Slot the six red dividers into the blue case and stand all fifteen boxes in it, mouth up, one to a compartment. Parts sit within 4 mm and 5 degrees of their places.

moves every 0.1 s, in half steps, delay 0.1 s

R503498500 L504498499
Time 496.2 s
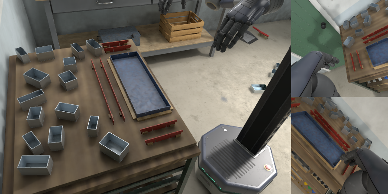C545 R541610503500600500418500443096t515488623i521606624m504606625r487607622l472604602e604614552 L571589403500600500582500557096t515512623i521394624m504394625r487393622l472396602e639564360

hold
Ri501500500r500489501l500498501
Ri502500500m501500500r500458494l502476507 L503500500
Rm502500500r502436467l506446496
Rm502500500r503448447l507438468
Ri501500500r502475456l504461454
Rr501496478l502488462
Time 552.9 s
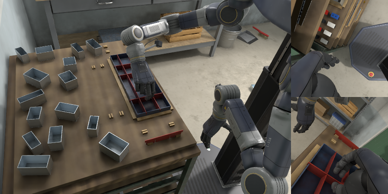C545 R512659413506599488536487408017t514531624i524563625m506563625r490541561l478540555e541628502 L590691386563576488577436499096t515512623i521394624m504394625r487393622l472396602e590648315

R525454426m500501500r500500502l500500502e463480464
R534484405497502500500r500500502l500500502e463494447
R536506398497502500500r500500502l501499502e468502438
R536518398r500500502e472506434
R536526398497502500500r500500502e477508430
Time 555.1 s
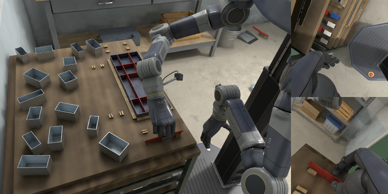C545 R527664366506598483535482408010t515534625i524558626m506560626r490541566l479539559e528628472 L590691386563576488577436499096t515512623i521394624m504394625r487393622l472396602e590648315

R501504501t500506500i500494500m500494500
Rt500506499m500494499
Rt500505498i499496498m500498498
Rt501509496i498494497m500497497r500500498l500501498
R503494500t501513495i497493497m500496497r500500497l501500497
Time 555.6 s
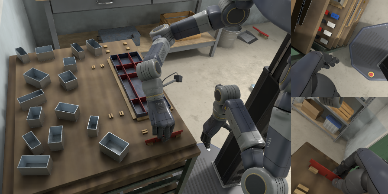C545 R527665366506598483535482408000t515539625i525553626m506553626r490541566l479539559e528629472 L590691386563576488577436499096t515512623i521394624m504394625r487393622l472396602e590648315

R503478500
R500460506i498493497r500500497l501500497e487478504
R489456537m499495498r500500497e493478530
R478462571503502500500l500500498e505486555
R471470592r500500497l500500498e513492566
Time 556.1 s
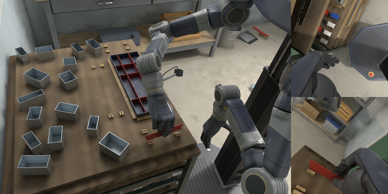C545 R526659369506598484535483408000t515540624i524552625m506553625r490541561l479539555e527626475 L590691385563576488577436499096t515512623i521394624m504394625r487393622l472396602e590648315

R468478601503500500500e521496571
R469484604504498501500t502512496r500501497l500501498e525496569
R467488602e529496565
R467490602504500501500e532496562
R467494602r500501498l500501499e532494556
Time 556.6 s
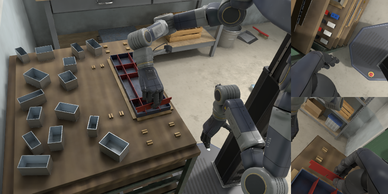C545 R517653396505599486535485407000t515540624i524552625m506553625r490541558l479540552e533624494 L590691386563576488577436499096t515512623i521394624m504394625r487393622l472396602e591648315

R467498602504500501500e533494552
R468502601e532494545
R473506588504500501500
R478508568
R489504537
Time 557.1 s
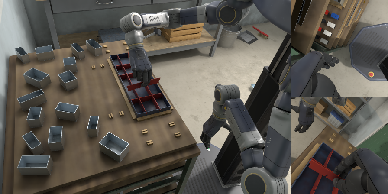C545 R508653424503599489534488407000t515540624i524552625m506553625r490542556l478541551e543624508 L590691386563576488577436499096t515512623i521394624m504394625r487393622l472396602e590648315

hold
hold
hold
hold
hold
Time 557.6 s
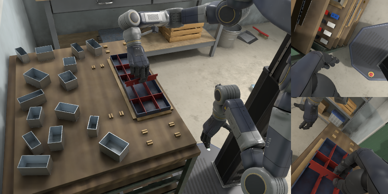C545 R506654429503599489535489407000t515540624i524552625m506553625r490542556l478541551e545624510 L590691386563576488577436499096t515512623i521394624m504394625r487393622l472396602e591648315

R504512501497506503500
R506522500496510504500
R504520499496508504500
R503518500
R501518499
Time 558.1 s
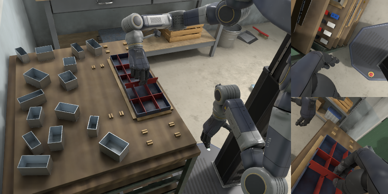C545 R507658429500599487530487405000t515540624i524552625m506553625r490542556l478541551e549627511 L590691386563576488577436499096t515512623i521394624m504394625r487393622l472396602e590648315

R501516499
R503514500
R503512500e501500501
R503512500
R503512500
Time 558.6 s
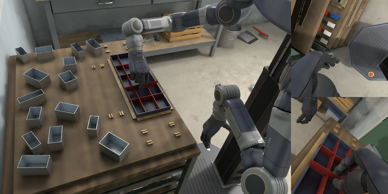C545 R507662429500599487530487405000t515540624i524552625m506553625r490542556l478541551e550629510 L590691386563576488577436499096t515512623i521394624m504394625r487393622l472396602e590648315

R501512499
R500510500
R501506501
R503502500
hold
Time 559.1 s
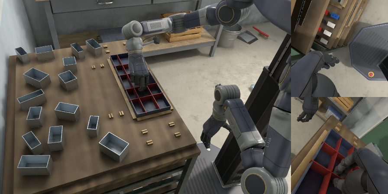C545 R507665429500599487530487405000t515540624i524552625m506553625r490542556l478541551e551631510 L590691386563576488577436499096t515512623i521394624m504394625r487393622l472396602e591648315

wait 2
Rt502509497i499495498m500496498r499501500
R503502500t501503499i500498499m500499499r500501500
Rt500499500i500501500m500501500r500499500
R503500500t500498500i500502500m500502500r500499500
Rt500497500i500503500m500503500
R501494499t500496500i500504500m500504500
R501476499t500492500i500509500m500508500r500500503l500499502
R499458504500502500500t500494500r500499504l500498505
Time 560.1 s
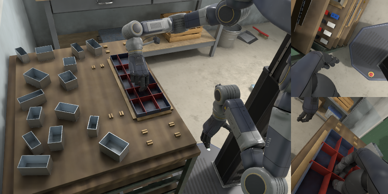C545 R507664429500599487530487405006t515536624i524556625m506558625r490542556l478541551e551631510 L590691386563576488577436499096t515512623i521394624m504394625r487393622l472396602e590648315

R482444519499514501500r500499507l500499504
R461438534497528503500e504472524
R440450553497534506500r500500504l501500502e509472525
R426468564499536507500r500500502e509480520
R421482569499536504500t500499500r500500502e509488514
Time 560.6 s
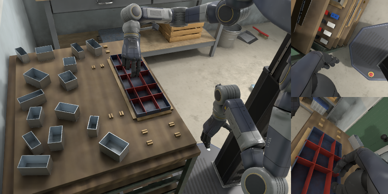C545 R496651438494599486510486401017t515531624i524563625m506563625r490540564l478540557e551625514 L590691386563576488577436499096t515512623i521394624m504394625r487393622l472396602e590648315

R419488569500536506500r500500502l500500502e506488511
R419494569499538507500e503490508
R420498570499538507500l500500502e500490506
R420500570501536507500
R420502567501536507500
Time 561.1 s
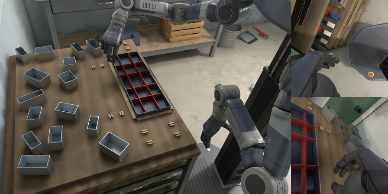C545 R472649458485598488475485404018t515530624i524563625m506563625r490540566l479539559e552621517 L590691386563576488577436499096t515512623i521394624m504394625r487393622l472396602e591648315

R420506567501536507500
R420506567503536506500e483486495
R419508566503538506500e479482493
R419510566504538507500e476484488
R419512566504536507500e469484481
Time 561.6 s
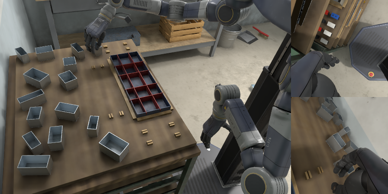C545 R449651478477597497444484419018t515530624i524563625m506563625r490540566l479539559e548618516 L590691386563576488577436499096t515512623i521394624m504394625r487393622l472396602e590648315

R423512564504536507500e467486476
R433514554504532507500e469488475
R447512543503524506500e470486476
R471506522503514503500
R493500504
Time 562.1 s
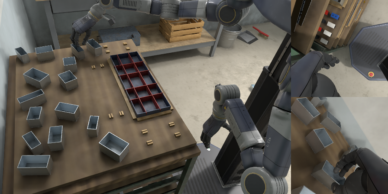C545 R430655494474596506424483437018t515530624i524563625m506563625r490540566l479539559e539614510 L590691386563576488577436499096t515512623i521394624m504394625r487393622l472396602e590648315

R503498497
hold
hold
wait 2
R503498494
hold
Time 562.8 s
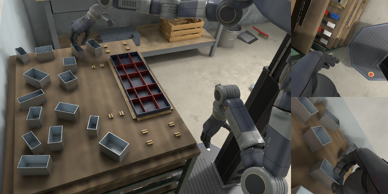C545 R430655494473596507424484437018t515530624i524563625m506563625r490540566l479539559e539613510 L590691386563576488577436499096t515512623i521394624m504394625r487393622l472396602e590648315

hold
hold
R504510499499500501500t500504500i500495500m500495500
R504522499
R504522499500500503500t500504500i500495500m500495500
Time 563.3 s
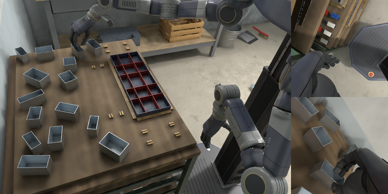C545 R430656493473596507424483437017t515531624i524563625m506563625r490540566l479539559e539614509 L590691386563576488577436499096t515512623i521394624m504394625r487393622l472396602e590648315

R503516497t500504500i500494500m500495500
R501510499t500504500i500495500m500495500
Rt500504500i500494500m500495500
Rt500504500i499495500m500495500
R504494499t500504500m500496500
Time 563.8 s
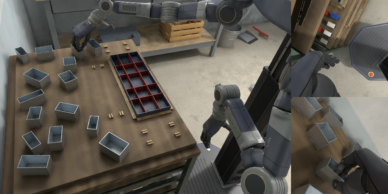C545 R430661493472596507424482437002t515537624i524554626m506554625r490540566l479539559e539617509 L590691386563576488577436499096t515512623i521394624m504394625r487393622l472396602e590648315

R504476499t500501500m500499500
R506456497t501506498i499496498m500498498r500500499l500500499
R525444491499506504500t501512495i499494497m500495496r500500497l500500497
R549444484499512507500t502515494i498494497m500493496l501500497
R573460477497514509500r500500497e568510553
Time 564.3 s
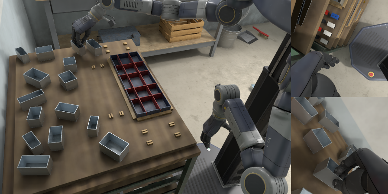C545 R432653492471595507423481439000t515539624i524551625m506553625r490540565l478539558e542615512 L590691386563576488577436499096t515512623i521394624m504394625r487393622l472396602e590648315

R586474469497514509500i498493498m499493497r500500497l501501498
R593486465497514509500l501500498
R592492464497516511500i499492497r500500497l500500498
R592498464497516511500r500500497l500500498
R592504464497514509500
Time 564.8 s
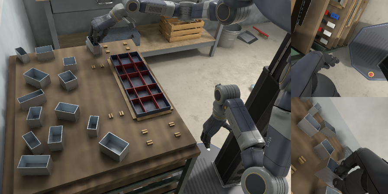C545 R454646485463592510417472451000t515539624i524551626m507552625r490540561l479540555e564622523 L590691386563576488577436499096t515512623i521394624m504394625r487393622l472396602e591648315

R593508465500514508500i498494498r500501497l500501498e572558487
R590510468500516508500e572560475
R576510471499514507500e563558467
R559510477500510506500r499501499l500501499e551546466
R532508487
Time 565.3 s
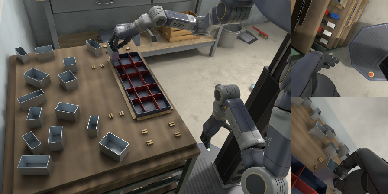C545 R478648477456589514414464463000t515539624i524551626m507552625r490541557l479541552e584639518 L590691386563576488577436499096t515512623i521394624m504394625r487393622l472396602e591648315

hold
Ri498494497r500501499
hold
hold
R504498499
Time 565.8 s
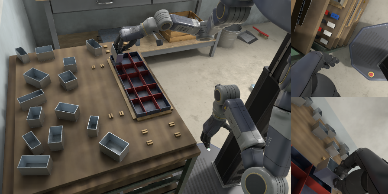C545 R481650475456588516414463465000t515539624i524551626m507552625r490542556l478542551e588642516 L590691386563576488577436499096t515512623i521394624m504394625r487393622l472396602e591648315

R504502499500502503500
R501510499501504507500
R501514499501504507500
R503514497
R506510497
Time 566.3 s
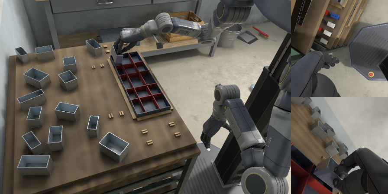C545 R481652475453587517414460467000t515539624i524551625m507552625r490542556l478542551e590645512 L590691386563576488577436499096t515512623i521394624m504394625r487393622l472396602e590648315

R511504494
R510504496500500497500
R501510499498498490500
R492516500497498480500
R483522500495498470500
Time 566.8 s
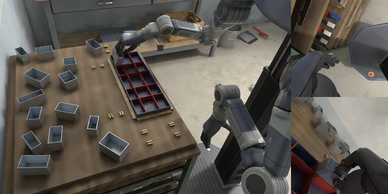C545 R482654474456588517413463466000t515539624i524551625m506552625r490542556l478542551e591645512 L590691386563576488577436499096t515512623i521394624m504394625r487393622l472396602e590648315

R483520500495500470500
R489516497500500480500
R496510499503500489500
hold
hold
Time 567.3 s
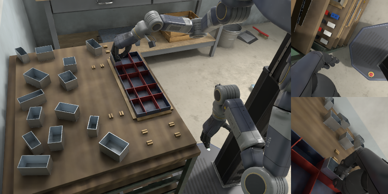C545 R479660475476596515408482466000t515539624i524551625m506552625r490542556l478542551e578639517 L590691386563576488577436499096t515512623i521394624m504394625r487393622l472396602e590648315

hold
hold
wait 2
R503500500
hold
hold
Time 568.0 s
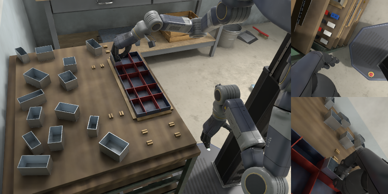C545 R479660475476596515407482467000t515539624i524551625m506552625r490542556l478542551e578639517 L590691386563576488577436499096t515512623i521394624m504394625r487393622l472396602e591648315

hold
R501500499t501507498i499497499m499497498
Rt500499500i500499500m500499500
Rt500498500i500502500m500501500
Rt500497500i500503500m500503500
Rt500497500i500504500m500504500
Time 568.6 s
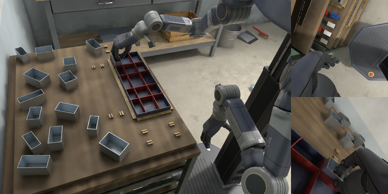C545 R479660475476596515407482467000t515537624i524552626m506553625r490542556l478542551e578639517 L590691386563576488577436499096t515512623i521394624m504394625r487393622l472396602e590648315

R503494500t500492500i500510500m500510500r500499502l500499502
R503476500i500509500r500499504l500499504
R500460494t500496500l500499503
R490462465497506500500r500499506l501498503e450484499
R478472434496512499500l501498503e425488482
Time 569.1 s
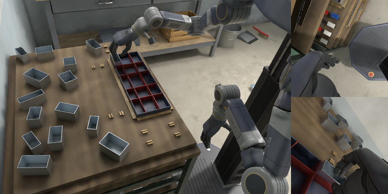C545 R479655474476596515407482467018t514530624i524562625m506563625r490541560l478540555e576637518 L590691386563576488577436499096t515512623i521394624m504394625r487393622l472396602e590648315

R469482417496514499500r500499505l501499503e412494464
R467490408494514500500r500500502e410494454
R468494407493516499500r500500502l500500502e413492446
R469494408493516499500e417490439
R468496407494514500500e424488434
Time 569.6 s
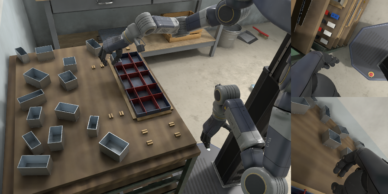C545 R470652450480597513403483482018t515530624i524563625m506563625r490540565l479539558e553635508 L590691386563576488577436499096t515512623i521394624m504394625r487393622l472396602e590648315

R468498407494514500500e429484430
R468498407494516500500e436482426
R468498407493516501500e443482421
R469502408493514501500e451480418
R469502408493514501500e457478416
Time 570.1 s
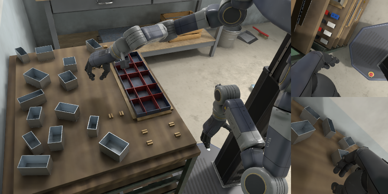C545 R460652424482598509402482497018t515530624i524563625m506563625r490540566l478539559e534630488 L590691386563576488577436499096t515512623i521394624m504394625r487393622l472396602e590648315

R469502408493514501500e462476410
R469504408492514500500e469474408
R468506410493514501500
R468506413493514501500
R474508424494512503500
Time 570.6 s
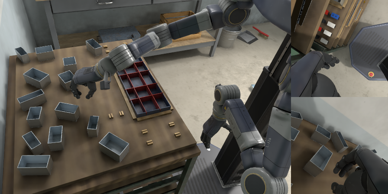C545 R451653398483598506402483512018t515530624i524563625m506563625r490540566l478539559e524623463 L590691386563576488577436499096t515512623i521394624m504394625r487393622l472396602e590648315

R481508442496510501500
R491504472
R499500493
R503500503499500501500
hold
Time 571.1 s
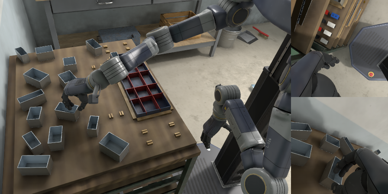C545 R447655387483599504403483519018t515530624i524563625m506563625r490540566l478539559e523618448 L590691385563576488577436499096t515512623i521394624m504394625r487393622l472396602e590648315

hold
R501498501
hold
R500498503
hold
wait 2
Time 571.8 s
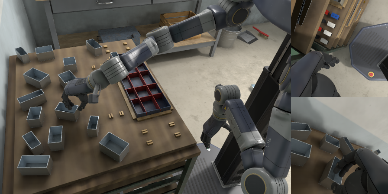C545 R447655388483598504403483519018t515530624i524563625m506563625r490540566l478539559e523618448 L590691386563576488577436499096t515512623i521394624m504394625r487393622l472396602e590648315

R504506504t500504500i500495500m500495500
R504514507
R503520506499500501500i500494500m500495500
R503522503t500504500i500494500m500495500
R503516503i500494500m500495500
R501508501t500503501i499494500m500495500
